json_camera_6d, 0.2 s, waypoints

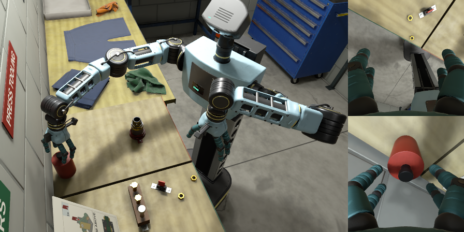R -451 144 1022, -19 79 58, 85 43 -31, 74, tips 19 -45 131, 19 45 131, -19 45 131, -19 -45 131. L 113 89 861, -7 67 74, -74 -53 41, 112, tips 19 66 131, 19 -66 131, -19 -66 131, -19 66 131. Base. Camera 1878, 7 -67 -74
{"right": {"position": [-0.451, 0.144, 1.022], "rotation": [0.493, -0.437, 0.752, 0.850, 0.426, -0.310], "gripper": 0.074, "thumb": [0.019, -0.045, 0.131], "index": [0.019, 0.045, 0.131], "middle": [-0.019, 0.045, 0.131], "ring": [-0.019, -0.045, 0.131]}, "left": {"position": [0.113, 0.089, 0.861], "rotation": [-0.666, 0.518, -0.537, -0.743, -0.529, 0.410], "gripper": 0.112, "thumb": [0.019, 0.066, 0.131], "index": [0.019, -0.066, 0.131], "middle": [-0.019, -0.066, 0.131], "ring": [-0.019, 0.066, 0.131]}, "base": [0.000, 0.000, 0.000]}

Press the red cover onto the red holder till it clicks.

{"right": {"position": [-0.453, 0.167, 1.047], "rotation": [0.483, -0.449, 0.752, 0.857, 0.417, -0.302], "gripper": 0.075, "thumb": [0.019, -0.046, 0.131], "index": [0.019, 0.045, 0.131], "middle": [-0.019, 0.045, 0.131], "ring": [-0.019, -0.045, 0.131]}, "left": {"position": [0.112, 0.088, 0.861], "rotation": [-0.665, 0.518, -0.538, -0.743, -0.529, 0.411], "gripper": 0.112, "thumb": [0.019, 0.066, 0.131], "index": [0.019, -0.066, 0.131], "middle": [-0.019, -0.066, 0.131], "ring": [-0.019, 0.066, 0.131]}, "base": [0.000, 0.000, 0.000]}
